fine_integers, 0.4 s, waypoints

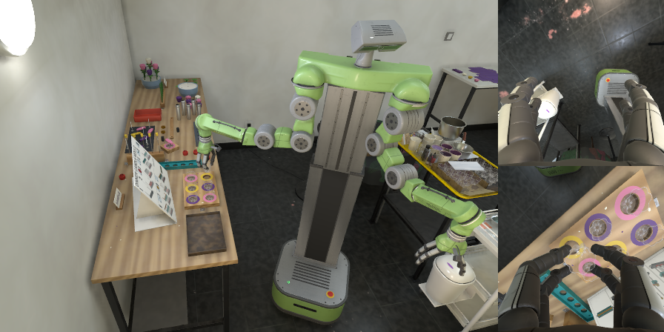R 104 -659 130, 1 0 -100, 99 -13 1, 28, tips 18 -21 146, 18 23 146, -18 22 147, -18 -22 146. L 397 427 144, 0 0 -100, 0 -100 0, 126, tips 18 74 147, 18 -74 147, -18 -74 147, -18 74 147. Base. Camera 1355 -56 1122, -78 -23 -58, -31 95 4
10388,-65924,12959,23565,20706,136,2784,1838,-2100,14622,1842,2284,14602,-1842,2222,14673,-1842,-2221,14647,39743,42707,14372,-31382,-3,-31,12610,1840,7400,14657,1842,-7409,14653,-1842,-7409,14653,-1842,7408,14654,0,0,0

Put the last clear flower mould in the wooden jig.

7655,-67544,9666,23650,20645,-51,2482,1833,-1908,14568,1842,2052,14623,-1842,1949,14603,-1842,-1924,14580,39738,42691,14384,-31378,-1,-26,12610,1840,7401,14657,1842,-7409,14653,-1842,-7409,14653,-1842,7408,14653,-9,-2,-1
